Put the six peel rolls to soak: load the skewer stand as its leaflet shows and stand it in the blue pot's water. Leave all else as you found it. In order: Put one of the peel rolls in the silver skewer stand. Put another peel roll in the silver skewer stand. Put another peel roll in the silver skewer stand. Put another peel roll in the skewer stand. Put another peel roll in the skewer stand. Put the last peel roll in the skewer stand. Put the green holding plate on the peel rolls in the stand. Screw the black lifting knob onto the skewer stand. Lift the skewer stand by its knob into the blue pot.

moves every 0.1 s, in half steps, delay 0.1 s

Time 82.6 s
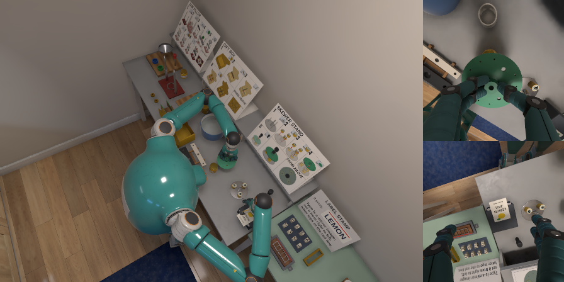C561 R581813322501600500469500595126t500425646i512574647m488574647e567776252 L556836409500600500593500462014t500514645i512484646m488482646e520780475

Lt500490496m500511496 B503492496
B502492495
B503491495
B503491495
B503490495
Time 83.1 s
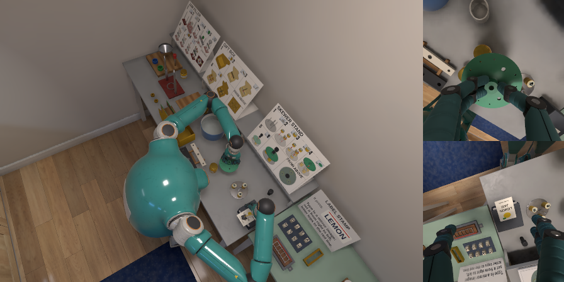C561 R584813316501600500471500596126t500425646i512574647m488574647e568776246 L560836403500600500592500461014t500514645i512485646m488482646e526780470

B503490495
B504490494
B504490494
B504490494
B503490495
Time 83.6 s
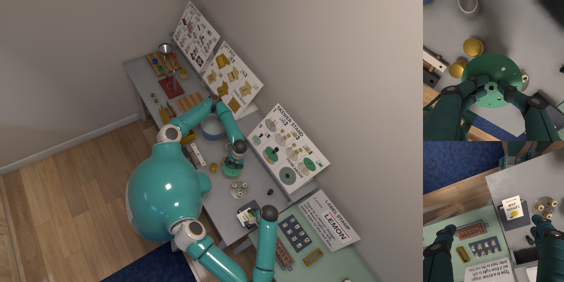C561 R586813309501600500473500596126t500425646i512574647m488574647e569776239 L564836397500600500591500459014t500514645i512485646m488482646e532780464

B503490495
B503490495
B504490494
B504490495
B503491495
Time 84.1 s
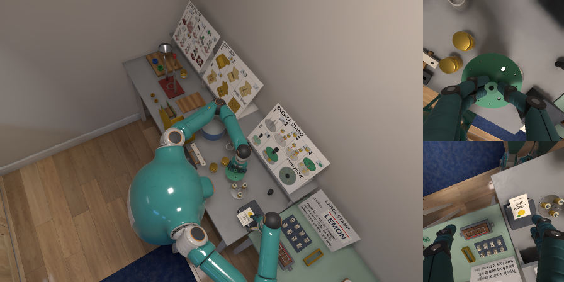C561 R588813303501600500475500597126t500425646i512574647m488574647e570776234 L568836391500600500590500457014t500514645i512485646m488482646e536780460

B502492495
B502492496
B503493496
B503493496
B502494497
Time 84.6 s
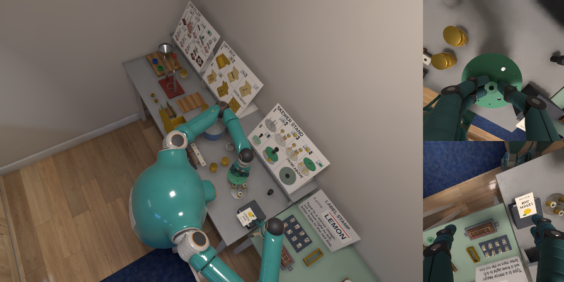C561 R590813297501600500477500597126t500425646i512574647m488574647e571776228 L572836386500600500590500455014t500514645i512485646m488482646e542780454

B502495498
B501496498
B501496498
B501497498
hold
